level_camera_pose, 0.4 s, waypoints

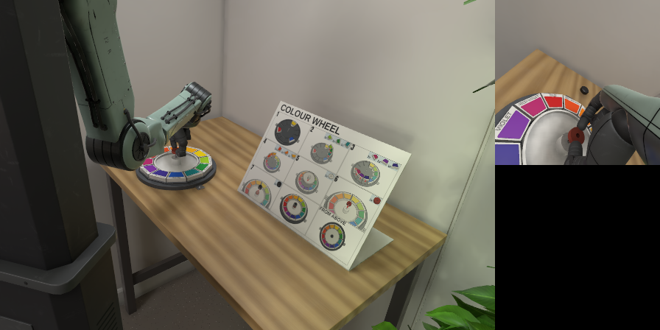R -200 554 1098, -2 100 4, -44 -4 90, 11, tips 23 35 129, 24 75 130, 8 54 75, -14 52 68. Base. Camera 615, 2 47 88, 100 -5 0
R450639524498600504456496590011t500500500i500500500m500500500r500500500 B500500500

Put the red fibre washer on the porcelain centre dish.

R450639525498600504456496590000t500504498i501494498m500499501r500499500
